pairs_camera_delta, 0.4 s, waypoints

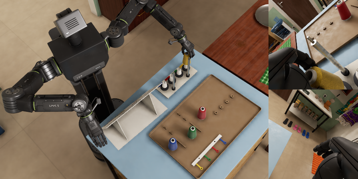R -159 213 1421, 10 53 84, 49 71 -50, 81, tips 13 -10 103, 18 89 104, 3 90 105, -11 90 102, -24 88 86. L 348 -224 1988, 10 53 84, -78 -49 40, 36, tips 13 -13 104, 20 -63 105, 5 -62 105, -8 -35 47, -18 -35 42. Base. Camera 1763, -11 -53 -84

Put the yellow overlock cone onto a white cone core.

R: position x=-1 y=+0 z=+0 rotation rx=-0.1 ry=+0.1 rz=+0.0 | L: position x=+4 y=+24 z=+39 rotation rx=+0.1 ry=+0.1 rz=-0.1 grip=-14 thumb thumb_x=+1 thumb_y=-19 thumb_z=-3 index index_x=-1 index_y=+9 index_z=-2 middle middle_x=+1 middle_y=+8 middle_z=-2 ring ring_x=+0 ring_y=+0 ring_z=+0 little little_x=+1 little_y=+1 little_z=+1 | base forward=+0 left=+0 turn_left=+0.0
